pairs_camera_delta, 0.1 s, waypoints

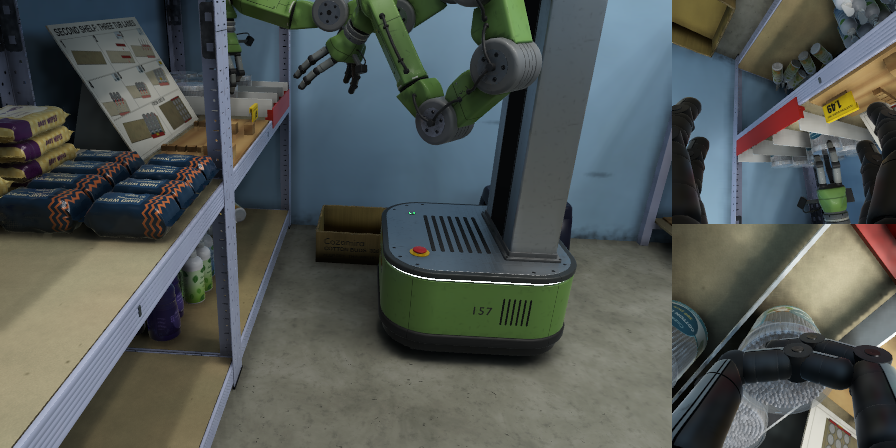R -314 -400 1588, -3 92 39, 66 31 -68, 0, tips 18 27 95, 18 -4 118, -18 50 147, -18 -50 147. L -26 -357 1375, -45 53 72, -82 7 -57, 126, tips 18 74 147, 18 -74 147, -18 -74 147, -18 74 147. Base. Camera 817, 3 -92 -39

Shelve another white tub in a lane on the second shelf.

R: position x=+0 y=+0 z=+0 thumb thumb_x=+0 thumb_y=+2 thumb_z=+8 index index_x=+0 index_y=-8 index_z=-10 middle middle_x=+0 middle_y=+10 middle_z=+0 ring ring_x=+0 ring_y=-11 ring_z=+0 | L: position x=+0 y=+0 z=+0 rotation rx=+0.0 ry=-0.1 rz=-0.1 index index_x=+0 index_y=+0 index_z=+0 middle middle_x=+0 middle_y=+1 middle_z=+0 ring ring_x=+0 ring_y=+1 ring_z=+0 | base forward=-1 left=+0 turn_left=+0.0
